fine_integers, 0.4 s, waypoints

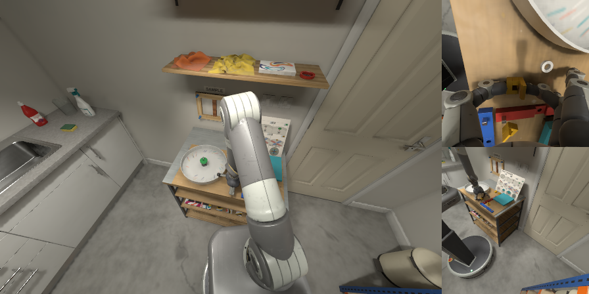R 489 23 858, 17 -6 -98, 94 -30 18, 28, tips 0 -27 157, 30 107 171, 0 24 159, -30 94 176. Base. Camera 19 150 1760, 67 -6 -74, -9 -100 0
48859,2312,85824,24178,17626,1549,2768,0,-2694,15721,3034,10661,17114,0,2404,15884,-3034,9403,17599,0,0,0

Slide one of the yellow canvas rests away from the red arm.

48799,2288,85834,24216,17645,1487,3128,0,-2970,15725,3034,10650,17122,0,2633,15904,-3034,9414,17590,-6,0,-8
